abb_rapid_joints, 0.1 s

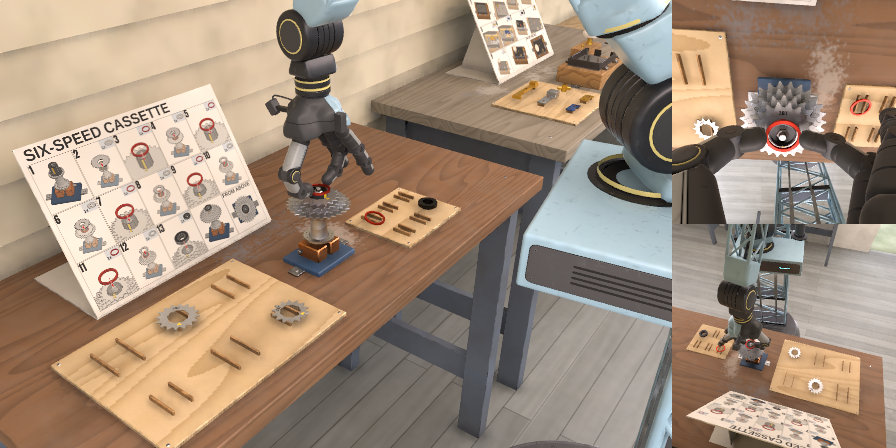R joints -30 29 -29 123 25 36 82, 582 50 139, -4 0 -100, -16 -99 0, 35, tips 0 -31 158, 30 114 166, 0 27 160, -30 113 166. Torso joints 549. Camera 19 995 693, 42 -76 -50, -87 -49 0
MoveAbsJ [-29.9,29.5,-29.4,122.7,25.0,36.0,81.6], vmax, fine, tool0;
g_MoveTo 34.7;
Set_thumb [0.0,-31.1,157.7];
Set_index [30.3,114.0,165.6];
Set_middle [0.0,26.9,159.8];
Set_ring [-30.3,113.4,166.1];
Set_torso [549.1];

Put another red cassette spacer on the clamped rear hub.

MoveAbsJ [-30.4,29.1,-29.5,123.7,25.2,33.8,81.7], vmax, fine, tool0;
g_MoveTo 30.8;
Set_thumb [0.0,-30.2,157.4];
Set_index [30.3,113.7,165.8];
Set_middle [0.0,24.7,159.5];
Set_ring [-30.3,113.1,166.3];
